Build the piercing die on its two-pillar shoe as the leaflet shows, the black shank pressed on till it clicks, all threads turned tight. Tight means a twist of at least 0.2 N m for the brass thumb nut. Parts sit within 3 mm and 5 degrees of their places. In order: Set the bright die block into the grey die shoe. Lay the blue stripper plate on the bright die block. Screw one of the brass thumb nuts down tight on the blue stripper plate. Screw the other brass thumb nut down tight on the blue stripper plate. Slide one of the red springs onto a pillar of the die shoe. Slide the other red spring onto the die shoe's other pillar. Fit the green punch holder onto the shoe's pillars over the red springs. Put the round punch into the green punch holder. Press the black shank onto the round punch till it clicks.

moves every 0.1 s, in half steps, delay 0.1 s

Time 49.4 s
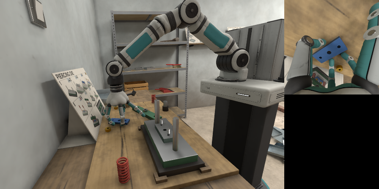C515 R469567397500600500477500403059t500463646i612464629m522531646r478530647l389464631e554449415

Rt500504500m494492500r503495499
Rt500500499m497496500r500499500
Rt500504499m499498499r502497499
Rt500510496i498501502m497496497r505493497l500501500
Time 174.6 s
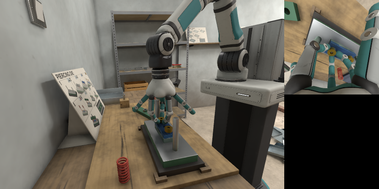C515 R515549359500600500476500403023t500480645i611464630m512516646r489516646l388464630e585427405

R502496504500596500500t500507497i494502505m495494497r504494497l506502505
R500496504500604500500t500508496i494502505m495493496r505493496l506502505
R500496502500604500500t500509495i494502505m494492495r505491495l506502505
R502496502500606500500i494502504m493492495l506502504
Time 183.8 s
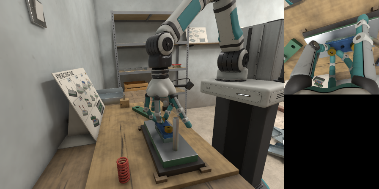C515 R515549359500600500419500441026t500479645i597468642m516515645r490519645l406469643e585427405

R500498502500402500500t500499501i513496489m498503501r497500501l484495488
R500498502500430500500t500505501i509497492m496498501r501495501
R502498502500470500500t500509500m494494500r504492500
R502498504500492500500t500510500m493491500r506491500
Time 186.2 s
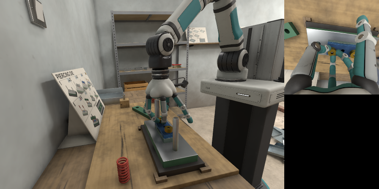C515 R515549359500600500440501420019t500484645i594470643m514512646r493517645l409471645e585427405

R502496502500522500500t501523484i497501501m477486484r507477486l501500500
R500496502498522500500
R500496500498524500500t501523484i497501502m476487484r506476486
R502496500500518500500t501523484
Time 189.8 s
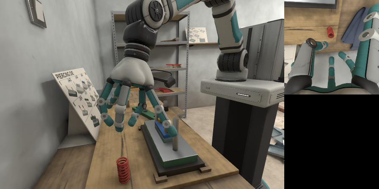C515 R487533320477596482437471428042t500471647i611464631m517524646r483523646l388464630e576438392

R490562488525500469500
R494554494517500479500
R498540500508500490500
R502518504
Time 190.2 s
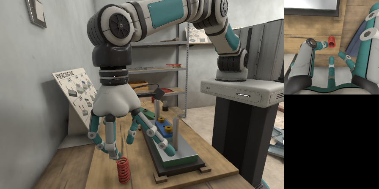C515 R484546317499600499434499425042t500471647i613463629m517524646r483523646l388464630e563460381

hold
R500498502
R500498502500500500500
hold
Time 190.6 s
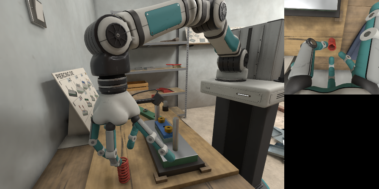C515 R485549317500600500434500425042t500471647i613463629m517524646r483523646l388464630e562462380

hold
hold
R502514500
R502532500
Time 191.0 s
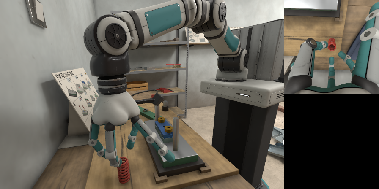C515 R485549317500600500434500425042t500471647i613463629m517524646r483523646l388464630e561462380

R502536502
R502528502
R502514502
hold
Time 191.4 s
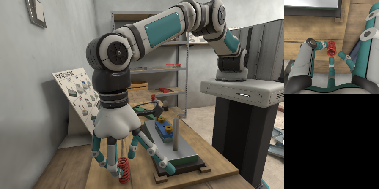C515 R485556317500600500434500425042t500471647i613463629m517524646r483523646l388464630e560465379

R500498504
hold
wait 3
Rt500503500m498498500r502498500
Rt500507500m496495500r504495500
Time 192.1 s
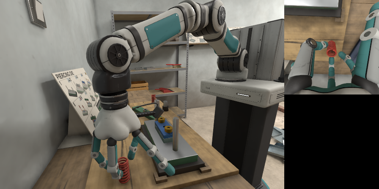C515 R485557317500600500434500425042t500471647i613463629m517524646r483523646l388464630e560465379

Rt500505500m494492500r503496500
Rt500505500m497496500r503496500
Rt500505500m497496500r503496500
Rt500503499i499500500m499498499r502498499
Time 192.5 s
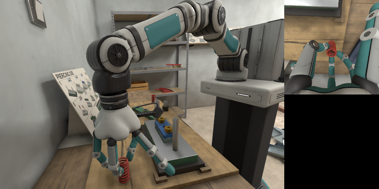C515 R485557317500600500434500425029t500478647i613463629m513518647r487518647l388464630e560465379

Rt500506496i497501503m496494497r503495497l501500501
Rt500510494i494502505m494491494r505493495l505502504
R502484502498498504500i493502506m494492495l507502506
R504460504494498508500t500507497i494502505m495494497r503495498l506502505
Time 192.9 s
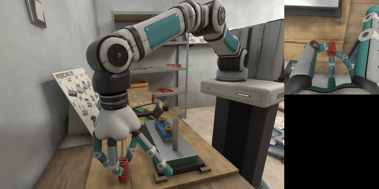C515 R485557317500600500434500425024t500480646i608465634m512516646r488516645l392465633e560465379

R508438506486500514500i494502505m496494497l506502505
R512430508479500523500l506502504
R516426510475500529500t500508496m496493496r504495497
R524420511475500531500t500510495i498501501m494492495r505494496l503501502
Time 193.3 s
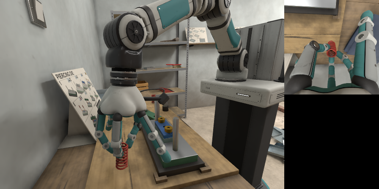C515 R486544317486598488436482426024t500480646i601467639m512517646r488516646l399467639e567451384

R537408517475502529500t500511494m494491494r506493495l505502503
R553400522481502521500t500508496i499501501m496493496r503495497l505502503
R567404528494500504500i496501502m496494497r503496498
R579420530510500488500i496501502l504501502
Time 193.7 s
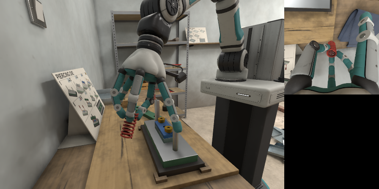C515 R495524320469591474440460431024t500480646i600468640m512516646r489516645l405469642e584430397

R589444533525500467500t500509496i498501501m495493496r503495497
R591468533535500459500t500510495i497501502m494492495r504493496l503501501
R581494530533500463500t500511494i496501502m493490494r505492495l503501501
R563514524525500471500i497501502l503501501
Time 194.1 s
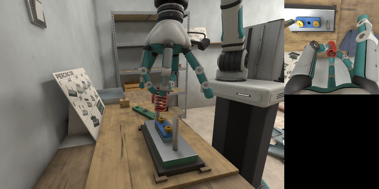C515 R514514327489599491434486426024t500480646i595469643m512516646r488516646l408470644e592425401

R534524515516500484500r505493496
R514524508508500492500i499501500m494491495
Ri500500499
Ri499500500
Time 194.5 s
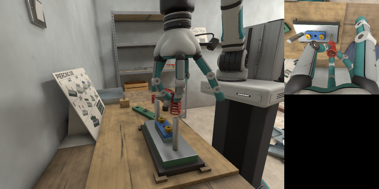C515 R521519330500600500434500425024t500480646i592470644m512516646r489516645l411471645e591427398

Ri497501501
hold
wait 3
R500504502
R500510502
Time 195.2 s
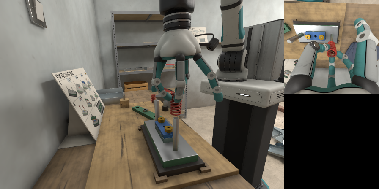C515 R521519330500600500434501425024t500480645i589471645m512516646r489516645l411471645e590427398

R502518502
R502526504
R500544504
R500558502
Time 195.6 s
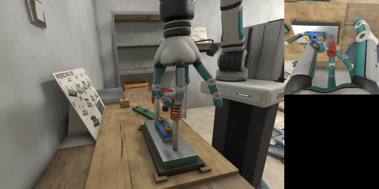C515 R521523330500600501434501425024t500480645i589471645m512516646r489516645l411471645e590428397

R502566502
R502566502
R502556504
R500546504
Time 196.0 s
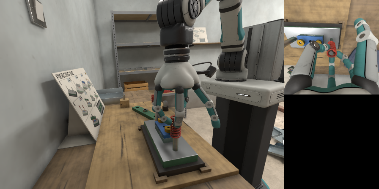C515 R521538330500600501434501425024t500480645i589471645m512516646r489516645l411471645e586431394

R500534502t500510495m494490494r504493496
R502524502
R502510502
hold
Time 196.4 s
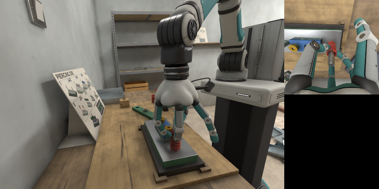C515 R521546330500600501434501425024t500480646i589471645m512516646r488516645l411471645e584433392

hold
R500500502t500506497m497495497r502497498
Rt500501500m500499500r501500500
Rt500499500m500501500r500501500
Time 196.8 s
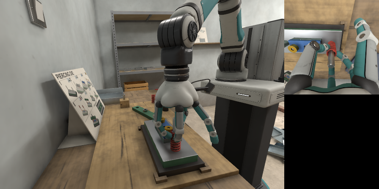C515 R521547330500600500434501425024t500480646i589471645m512516646r488516645l411471645e584433392

Rm500501500r499501500
Rt500499500m501501500
Rr499501500
Rt500496500m503503500r498503500
Rt500496499
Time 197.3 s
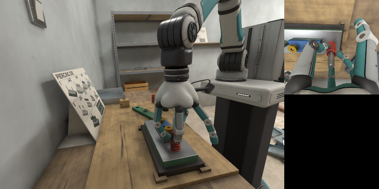C515 R521547330500600501434501425028t500477646i589471645m513518646r487518646l411471645e584433392

Ri506498497l494498497
R502490504t500499500i512496493m501502500r498502500l488496493
R502468504496500504500t500499501i513496492r499502501l487496492
R502440504492500508500i513496491m501501501r499502501l487496491
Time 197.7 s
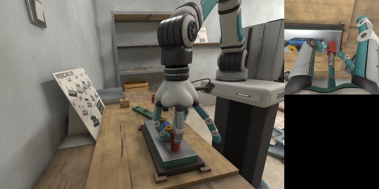C515 R521546330500600500434500425036t500474646i597469641m515521646r485521646l403469641e584433392

R502408508482500517500i510497493m501501501l490497493
R503394520475500525500t500498500i507498495m501502500r498502500l493497494
R504410552471500533500i505498496l494498495
R502438580471500537500i505498496m501501500r499501500
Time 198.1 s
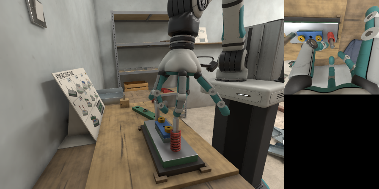C515 R521526332485598486435479427040t500472646i609465633m516522646r484523646l391465632e595424403

R501458598473500539500
R501472610475502543500
R502484620481504545500
R502494626489504540500l499500499
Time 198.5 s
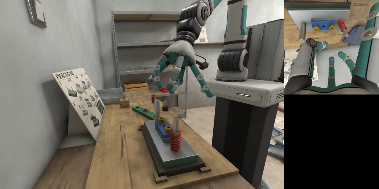C515 R520518354456584468447447434041t500471646i613463629m517523647r483523646l388464630e616416425

R500498626503504524500
R496498626520506499500
R492498626529506481500
R490500626531506475500
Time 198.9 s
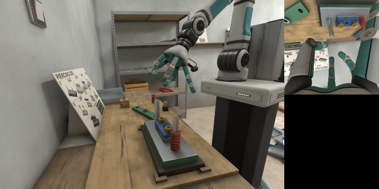C515 R520517381446580474451445433041t500471646i613463629m517523647r483523646l387464629e633416435

R492500626529506473500
R492502626525506471500
R492504626521504469500
R492510626519504469500
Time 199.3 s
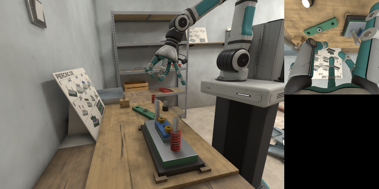C515 R519518408462592491440468426041t500471646i613463629m517523647r483523646l387464629e633416432

R492518626515502472500
R494526624511502472500
R494532622509502472500
R492540620505502470500
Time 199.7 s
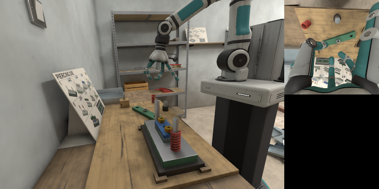C515 R519523435482598500435488425041t500471646i613463629m517523647r483523646l387464629e622415429

R494552616501500474500
R495566608499500480500
R497574586500500488500
R498576560502500494500
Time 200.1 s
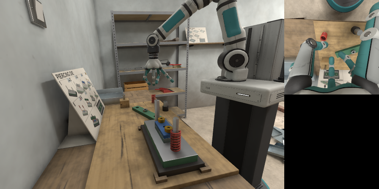C515 R518535459499600499434499425041t500471646i613463629m517523647r483523646l387464629e603417434

R499566534
R500548514
R500528504
hold
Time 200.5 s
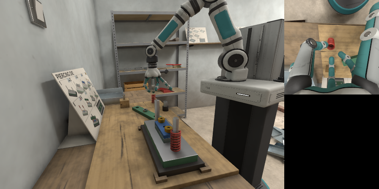C515 R518548466500600500434500425041t500471646i613463629m517523647r483523646l387464629e593421440

hold
hold
R502500500
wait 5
R502498498
hold
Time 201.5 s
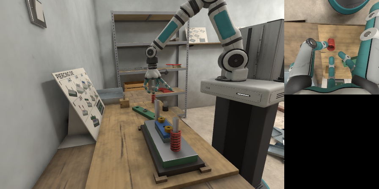C515 R518549466500600500434500425041t500471646i613463629m517523647r483523646l387464629e592421440

hold
hold
R500518502
R498534504500498500500
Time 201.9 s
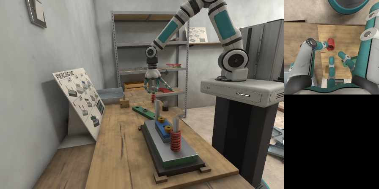C515 R518549465500600500434500425041t500471646i613463629m517523647r483523646l387464629e592421440

R498538504
R500530502
R502516500
hold
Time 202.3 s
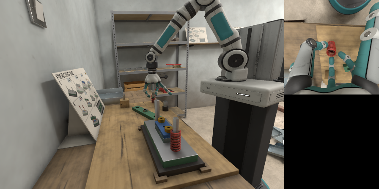C515 R517557466501600500434501424041t500471646i613463629m517523647r483523646l387464629e587423442

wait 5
Rt500503500m498497500r502498500
R502500500t500506500m497496500r504495500
Rt500507500m497496500r505492500
Rm497496500r503496500
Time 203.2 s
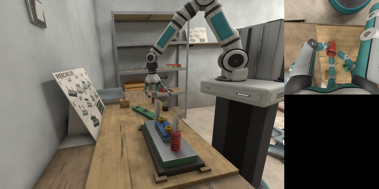C515 R517557466500600500434500424034t500475646i613463629m515520647r485520647l387464629e586424442

Rt500504500m497496500r503496500
Rt500502499m499498499r501498499l500500501
Rt500505497i497501502m497497497r503495497l503501503
Rt500506497i493502506m497497497r504495497l506502505
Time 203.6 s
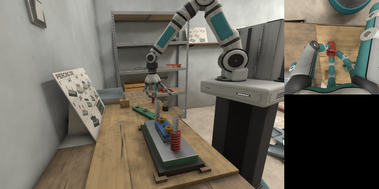C515 R517557466500600500434500424026t500479646i613463629m513517646r488517647l387464629e586424442

R502484498500500502500t500506497m497496498l506502505
R502458496502500506500t500507497i494502505m497496498r504494497l506502505
R504430484504500516500i494502505l506502505
R503410466507500530500t500508496i494502505m497495497r504493496l506502505
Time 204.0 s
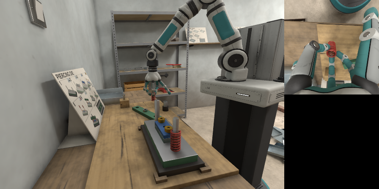C515 R517551465497600501435499424025t500480646i605466636m512516645r488517646l394466635e590422440

R504404446509500540500t500510495i494502504m496494497r505491495l506502504
R504412428507500548500t500511494i495502503m495493496r506490494l507502504
R501422416503500548500l507502504
R501432406497498538500i495502503r506491495l507502504
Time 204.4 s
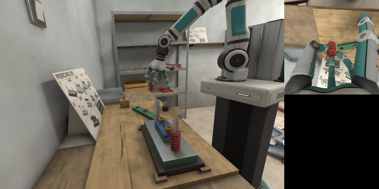C515 R517532452466594508437483424024t500480646i598468641m512516645r488516646l402469641e616415431

R499440396491498524500i494502503l507502504
R495450388484496506500
R492458382482496493500
R492466378484496488500i496501502l502501501
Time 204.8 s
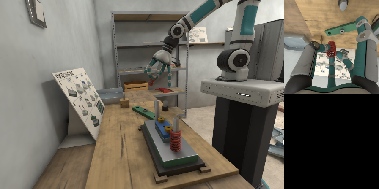C515 R516519428453588501441470425024t500480645i592470644m512516645r489516646l409471645e635416429

R492474378486496488500
R492482376489496480500
R490490374493498470500
R488498374499498460500
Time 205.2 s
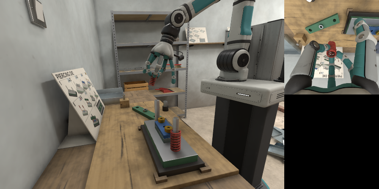C515 R515514401464593493439471426024t500480645i589471645m512516645r489516646l410471645e629416431

R488504378505498456500
R491510392509498460500
R493516414511500466500
R496522448507500478500
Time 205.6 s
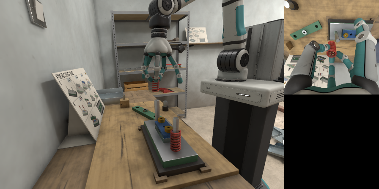C515 R513515376493600497434493425024t500480645i589471645m512516645r489516646l411471645e606417422

R499524478504500490500
R502512496
hold
Rr506490495
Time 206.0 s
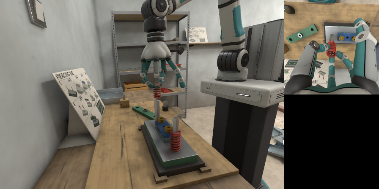C515 R513519371500600501434501425024t500480645i589471645m512516645r489516646l411471645e597420416

hold
hold
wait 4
R500498504
Rm496494497r506489494
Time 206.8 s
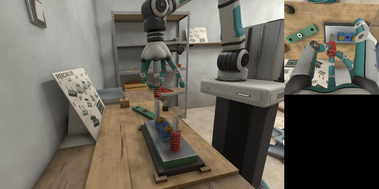C515 R513519371500600500434500425024t500480645i589471645m512516645r489516646l411471645e597420416

R500498504
hold
hold
hold
R502500504
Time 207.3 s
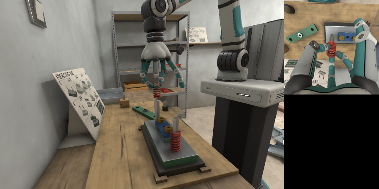C515 R513519372500600500434500425024t500480645i589471645m512516645r488516646l411471645e597420416

R500506504
R500516504
R502528504
R502544502
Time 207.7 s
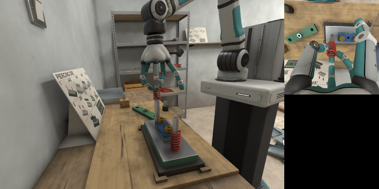C515 R513522372500600500434500425024t500480645i589471645m512516645r488516646l411471645e596420416

R502558502
R502566502
R502566504
R502556504
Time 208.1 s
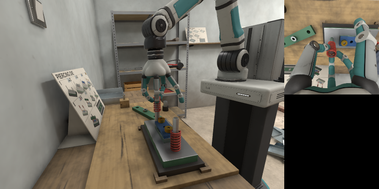C515 R513536372500600500434501425024t500480645i589471645m512516645r488516646l411471645e592422413

R502548504
R500534502
R502524502
R502512502
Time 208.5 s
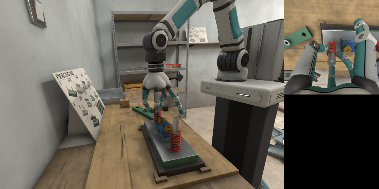C515 R513545372500600500434500425024t500480645i589471645m512516645r488516646l411471645e587424411

hold
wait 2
Rt500505498m498497499r503494497
Rt500500499m500499500r500499500
Rt500499500m500501500r500501500
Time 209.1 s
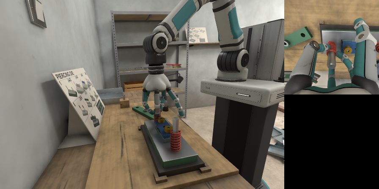C515 R513547372500600500434500425024t500480646i589471645m512516646r488516646l411471645e587425410

Rm500501500r499501500
Rt500500499m501501500
Rt500499500m501501500r499501500
Rt500496500m502503500r498503500
hold
Ri508497496r497503500l492497496
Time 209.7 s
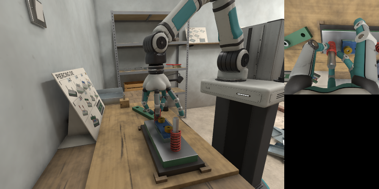C515 R513547372500600500434500425031t500476646i589471645m514519646r486519647l411471645e587425410

R500492504i513496492m501502500l487495492
R500470504t500499501i515495491m501502501l486495491
R502442502498500504500i513496491r499501500l487496491
R504412504490502514500i511497491m501501500l489497491
